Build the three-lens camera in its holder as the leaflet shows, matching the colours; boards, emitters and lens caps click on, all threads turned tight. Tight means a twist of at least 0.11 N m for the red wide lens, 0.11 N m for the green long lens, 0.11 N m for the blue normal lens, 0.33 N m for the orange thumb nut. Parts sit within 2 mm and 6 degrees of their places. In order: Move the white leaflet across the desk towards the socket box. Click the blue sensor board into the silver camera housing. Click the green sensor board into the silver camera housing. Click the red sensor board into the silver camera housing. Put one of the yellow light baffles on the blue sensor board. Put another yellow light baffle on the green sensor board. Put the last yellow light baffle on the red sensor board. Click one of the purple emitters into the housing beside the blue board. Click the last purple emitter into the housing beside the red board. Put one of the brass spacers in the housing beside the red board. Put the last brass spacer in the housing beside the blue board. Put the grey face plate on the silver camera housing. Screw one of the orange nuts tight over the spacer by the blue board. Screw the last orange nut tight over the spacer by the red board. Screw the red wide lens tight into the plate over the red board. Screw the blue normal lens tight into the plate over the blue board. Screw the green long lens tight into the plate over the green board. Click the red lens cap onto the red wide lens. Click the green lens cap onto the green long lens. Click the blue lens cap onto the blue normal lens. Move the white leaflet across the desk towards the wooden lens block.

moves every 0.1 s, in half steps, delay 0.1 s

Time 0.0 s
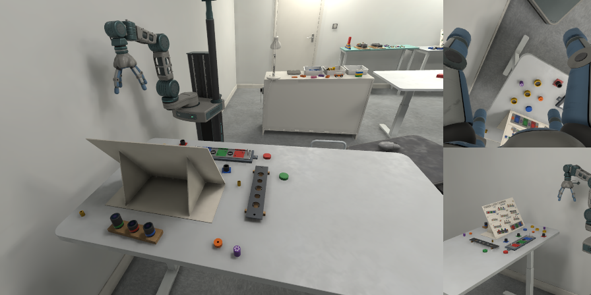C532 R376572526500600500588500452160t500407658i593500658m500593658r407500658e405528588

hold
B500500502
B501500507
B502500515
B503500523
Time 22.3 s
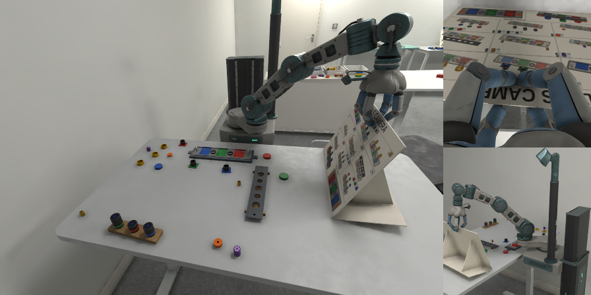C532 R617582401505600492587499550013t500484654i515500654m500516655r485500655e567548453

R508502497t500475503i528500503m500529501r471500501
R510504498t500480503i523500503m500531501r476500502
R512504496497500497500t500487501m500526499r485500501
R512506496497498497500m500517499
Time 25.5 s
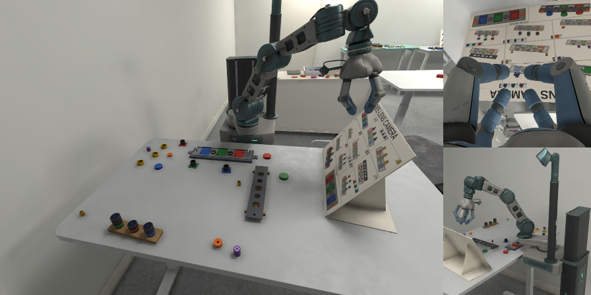C532 R602573406514596478596492527037t500472656i527500656m500528656r473500656e546538458

R405550525511530500500t500500501i500500501m500500501r500500501
R405552525511530500500t500496502i507500503m500506503r494500503
R403552525513530501500m500508504e416522508
R403550525513532501500e415524521
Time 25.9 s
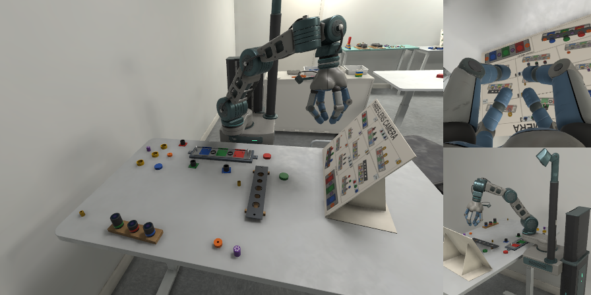C532 R582582410510598480599491504035t500473657i526500656m500526656r474500656e529540455

R402548526511532500500e420526531
R405548525511530500500e427528535
R406548523510530502500r499500500
R406546522508532501500e441526543
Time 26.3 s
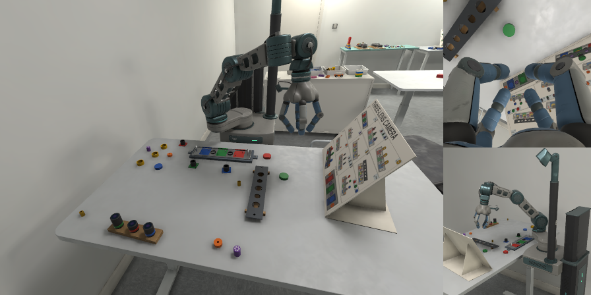C532 R561592416506599485598491481038t500472657i529500657m500529657r472500657e512546461

R406548522508532501500e442528550
R406546523509530499500e446530551
R406546523509530499500e451526551
R406546522508532501500
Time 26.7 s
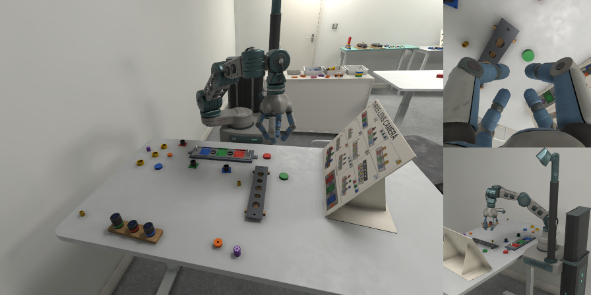C532 R541602420503599489591493458038t500472657i529500657m500529657r471500657e500553471

R405546521508532501500
R405546521508530501500
R404546523506530500500e464530539
R406544523507530499500e464530539
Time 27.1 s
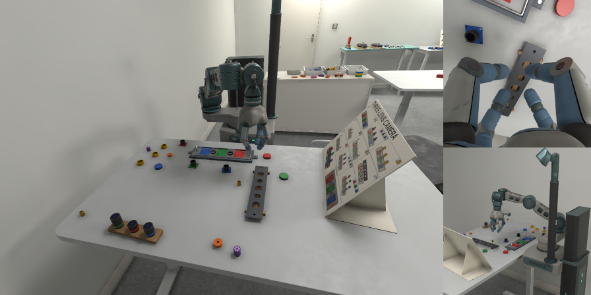C532 R520612425500600494579496438038t500472657i529500657m500529657r471500657e491559480

R411542521507530499500e470524542
R419540518506528500500
R435532516506522500500
R448524511504516500500
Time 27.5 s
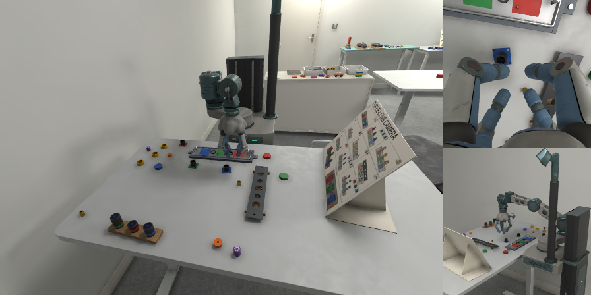C532 R501622430500600499562499422038t500472657i529500657m500529657r471500657e483566489

R463516506502512501500
R478510506502508501500
R492504503
hold
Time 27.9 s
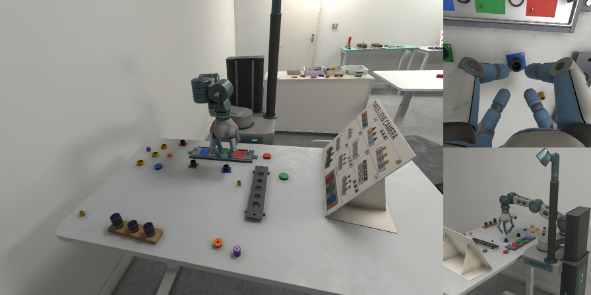C532 R495624431500600500557500418038t500472657i529500657m500529657r471500657e481568490

hold
R500500500
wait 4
Re505500509
hold
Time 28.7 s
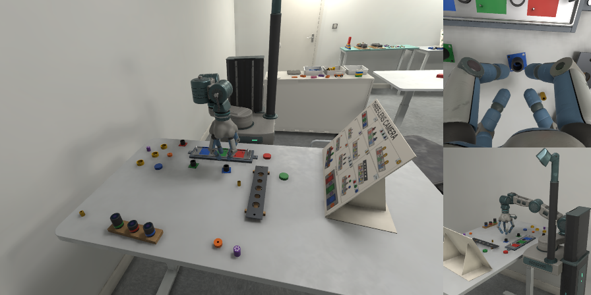C532 R495624431500600501558501418038t500472657i529500657m500529657r471500657e481568490

hold
hold
hold
R502502501
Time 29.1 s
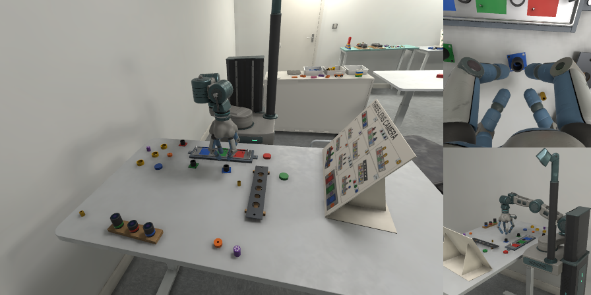C532 R495624431500600501558501418038t500472657i529500657m500529657r471500657e481568491

R502512501500494500500
R500526500500488500500
R499542502500482500500
R501552503500480500500
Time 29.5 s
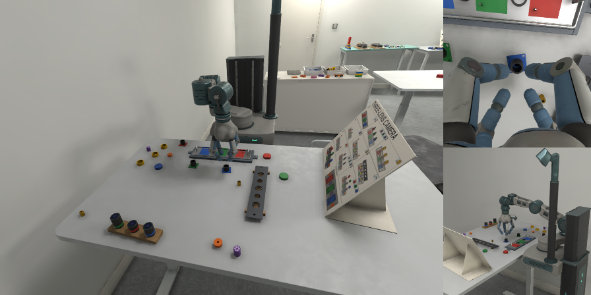C532 R495627431500600501561501421038t500472657i529500657m500529657r471500657e482570491

R501554503500484500500e506554500
R502548501500490500500e507548503
R502534501e506538502
R500520500e505524504
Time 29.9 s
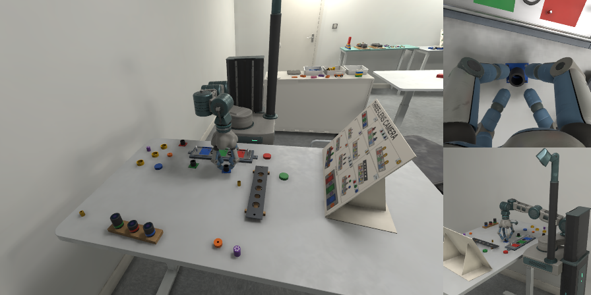C532 R495638431500600501570501428038t500472657i529500657m500529657r471500657e483581490

R500510500e503510503
Re500504500
hold
hold
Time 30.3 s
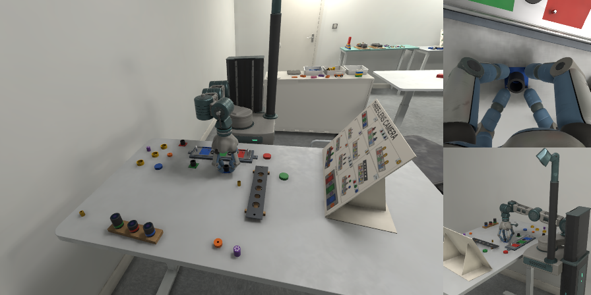C532 R496641431500600501570501429038t500472657i529500657m500529657r471500657e483584490

Rt500505500i494500500m500494500r506500500
Rt500503500i497500499m500497499r503500499
Rt500508497i487500495m500487495r513500495
Rt500504500i495500500m500496500r504500500
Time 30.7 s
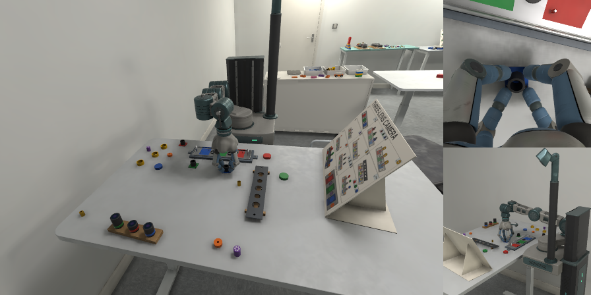C532 R496641431500600501570501429028t500476656i524500656m500523656r476500656e483584490

Ri498500501
Rt500499500i499500500m500500501r501500500
Rt500507496i486500493m500487493r513500493
Rt500515491i476500485m500476485r524500485
